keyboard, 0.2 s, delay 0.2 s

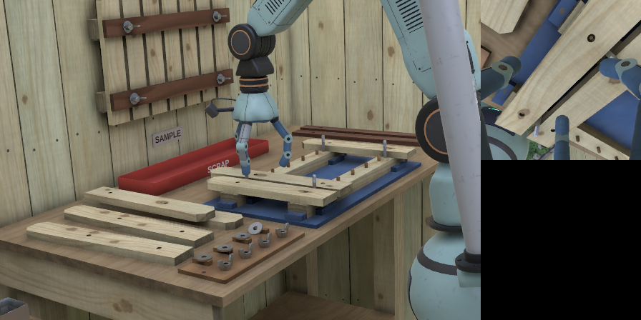R 15 363 1444, -1 100 -1, 45 1 89, 89, tips 0 -54 147, 44 27 146, -45 28 147. Base. Camera 467, -1 24 97, 100 6 0

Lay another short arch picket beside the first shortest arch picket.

> a27 w1 q19 z3
